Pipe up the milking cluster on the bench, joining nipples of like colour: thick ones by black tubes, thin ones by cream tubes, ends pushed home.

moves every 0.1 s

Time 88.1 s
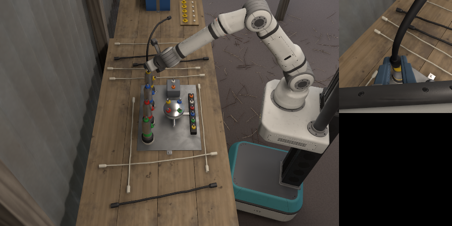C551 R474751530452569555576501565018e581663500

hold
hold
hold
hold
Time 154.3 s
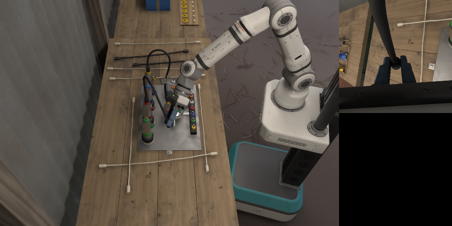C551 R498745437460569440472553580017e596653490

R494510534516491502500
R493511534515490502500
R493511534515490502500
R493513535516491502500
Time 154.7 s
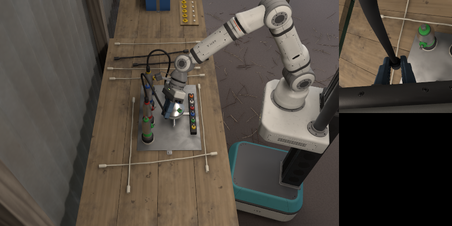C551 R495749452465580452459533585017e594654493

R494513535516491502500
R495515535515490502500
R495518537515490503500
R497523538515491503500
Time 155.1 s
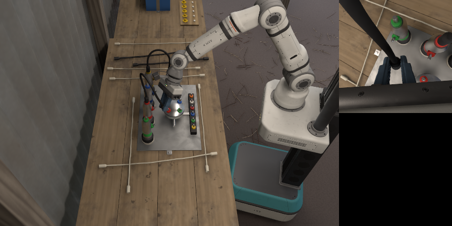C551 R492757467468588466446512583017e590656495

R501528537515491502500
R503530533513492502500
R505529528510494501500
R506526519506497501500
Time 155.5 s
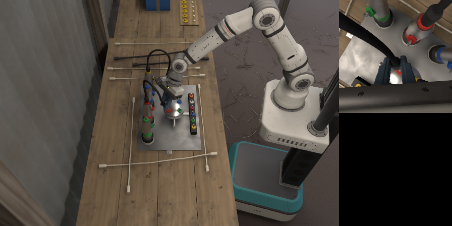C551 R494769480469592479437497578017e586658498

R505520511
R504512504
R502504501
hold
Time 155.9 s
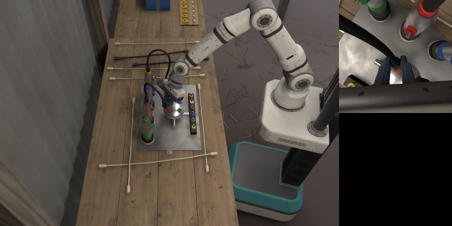C551 R495774482468593480437495578017e585660498

hold
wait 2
R499501501500500499500
R498504502
R499507503500500500500
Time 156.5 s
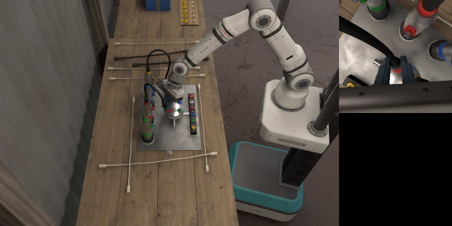C551 R495775482469593480437496577017e584660498

R501508504
R504510504
R504511504
R504515504
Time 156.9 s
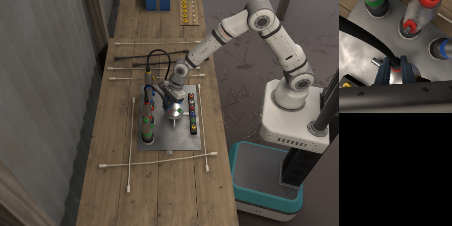C551 R496778484468592479437495577017e583661499

R505517505
R505517505
R506520506
R505520506
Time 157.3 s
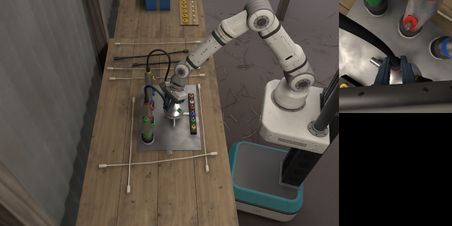C551 R496780484466592479437495578017e582661500

R504516505
R503511503
R501505502
R500502501
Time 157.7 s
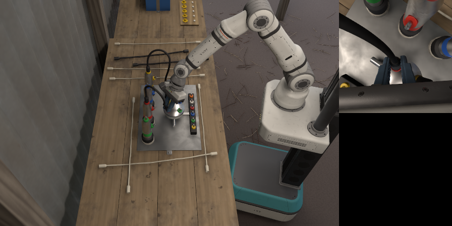C551 R496780484468592479437495577017e582662499

R499499500
R499498500
hold
hold
R499498500500500500510
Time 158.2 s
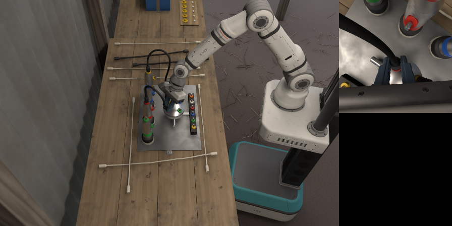C551 R496780484468593480437495577017e582662499

hold
hold
hold
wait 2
R501500499
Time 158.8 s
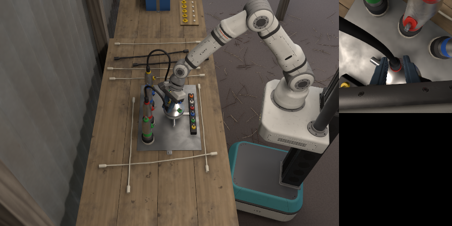C551 R496779484468593480437495577027e582662499

R502500499 B502500500
R504500499 B504500500
R506500499 B506500500
R508500498 B507500500
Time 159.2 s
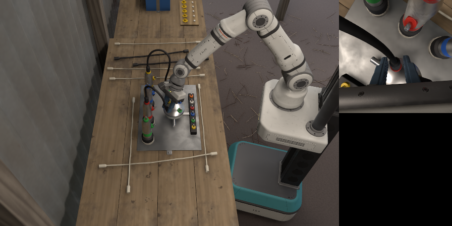C551 R496779484468593480437495577027e582661499

R510500497 B509500500
R511500497 B511500500
R512500497 B513500500
R513499496 B514500500
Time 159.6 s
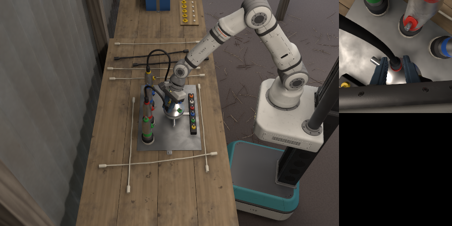C551 R496779484468593480437495577027e580659500

R514500495 B515500500
R515500495 B516500500
R516500496 B516500500
R516500496 B516500500
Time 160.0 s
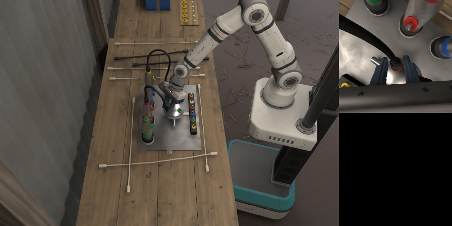C551 R496779484468593480437495577027e577656501

R516499496 B516500500
R515500496 B516500500
R515500496 B516500500
R514499496 B515500500
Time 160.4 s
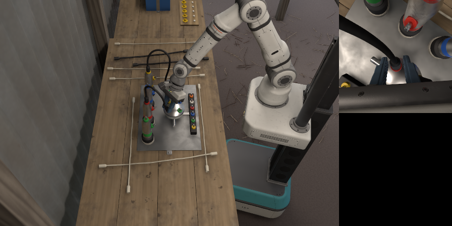C551 R496779484468593480437495577027e574654502

R513500496 B514500500
R512500496 B512500500
R510500497 B511500500
R509499498 B509500500
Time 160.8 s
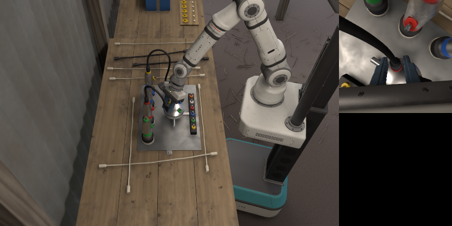C551 R496779484468593480437495577027e572652503

R507500498 B507500500
R505500498 B506500500
R504500499
hold
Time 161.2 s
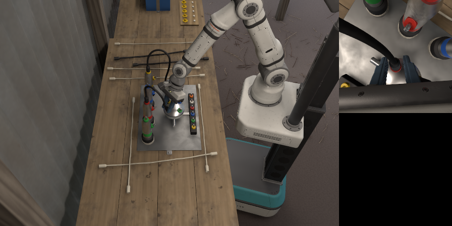C551 R496780484469593480437495577027e571652503

hold
hold
hold
hold
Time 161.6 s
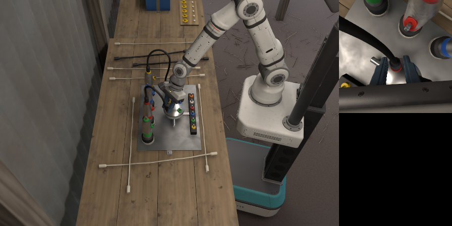C551 R496779484468593480437495577027e571652503

hold
R505489503
R511477506499501502505
R516464505497505506500
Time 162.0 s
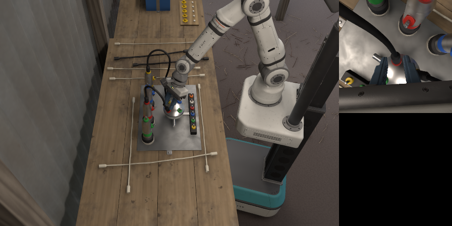C551 R499773486466592479438495578032e576649504

R517455501495508509500
R517449497494509511500
R518448495493510512500
R517447493492511513500
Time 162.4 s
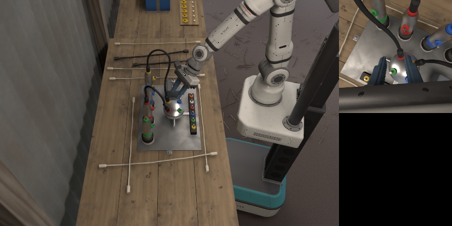C551 R507751484448582477451493587032e601641507

R515447490491511514500
R512448484490510513500
R509449477489508512500
R504453469487507511500
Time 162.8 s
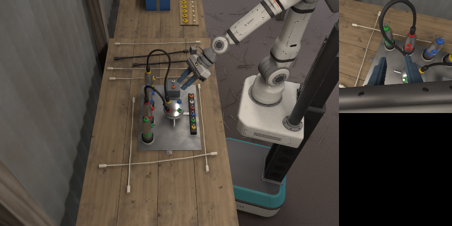C551 R512729477430567474464499593032e626639511

R499456461485506509500
R494462455484505507500
R491467451484505504500
R489471448483505503500
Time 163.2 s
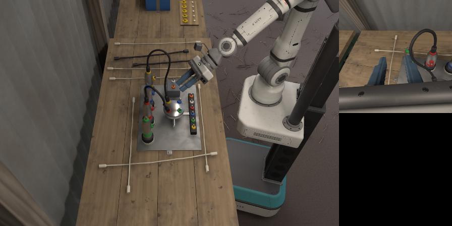C551 R509714458423554466472519594032e629640514

R488473447482505502500
R487474447481505501500
R486475448481506501500
R485478447482507499500
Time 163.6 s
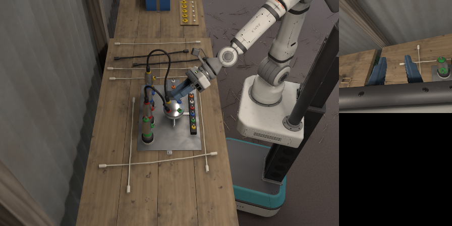C551 R504705438419544460478541589032e620639510

R482483447484508498500
R479490448486509496500
R477496450487511494500
R475503454489512492500
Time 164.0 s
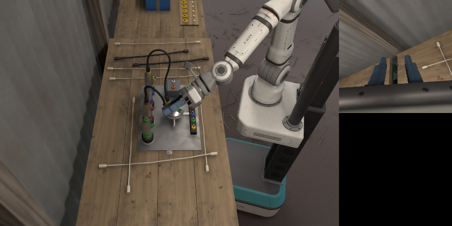C551 R495701414416541464497562579032e606641497

R475509458491512490500
R475514462492512488500
R475516466492512487500
R475517468492511486500
